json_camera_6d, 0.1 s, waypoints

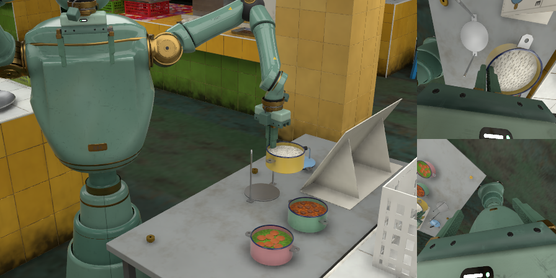R -311 -203 1326, 1 92 40, -98 9 -17, 110. L 201 15 1643, 2 92 39, 68 28 -68, 5. Base. Camera 1661, -1 -92 -40
{"right": {"position": [-0.311, -0.203, 1.326], "rotation": [0.192, 0.390, -0.901, -0.981, 0.087, -0.172], "gripper": 0.110}, "left": {"position": [0.201, 0.015, 1.643], "rotation": [0.733, -0.279, 0.620, 0.680, 0.279, -0.678], "gripper": 0.005}, "base": [0.000, 0.000, 0.000]}

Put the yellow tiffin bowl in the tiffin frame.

{"right": {"position": [-0.312, -0.203, 1.327], "rotation": [0.192, 0.387, -0.902, -0.981, 0.089, -0.171], "gripper": 0.110}, "left": {"position": [0.211, -0.014, 1.656], "rotation": [0.638, -0.317, 0.702, 0.770, 0.233, -0.594], "gripper": 0.000}, "base": [0.000, 0.000, -0.001]}
